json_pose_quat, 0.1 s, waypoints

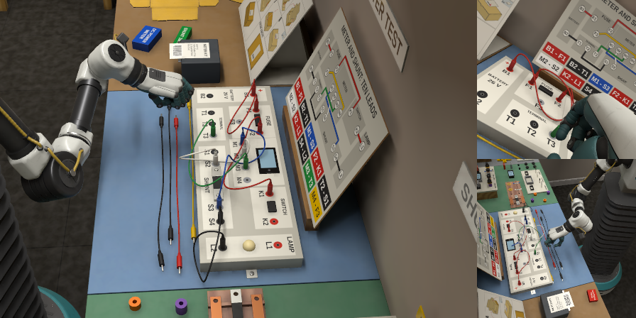R 396 -475 113, 16 -19 -97, 31 -92 23, 8, tips 18 30 106, 18 63 108, 6 43 74, -10 41 66, -21 39 59. Base. Camera -770 -922 1131, 70 17 -69, 27 -96 3
{"arm": {"position": [0.396, -0.475, 0.113], "rotation": [0.108, 0.978, 0.164, 0.065], "gripper": 0.008, "thumb": [0.018, 0.030, 0.106], "index": [0.018, 0.063, 0.108], "middle": [0.006, 0.043, 0.074], "ring": [-0.010, 0.041, 0.066], "little": [-0.021, 0.039, 0.059]}, "base": [0.000, 0.000, 0.000]}

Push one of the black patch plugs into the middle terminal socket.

{"arm": {"position": [0.401, -0.437, 0.068], "rotation": [0.060, 0.965, 0.178, 0.180], "index": [0.018, 0.062, 0.107]}}
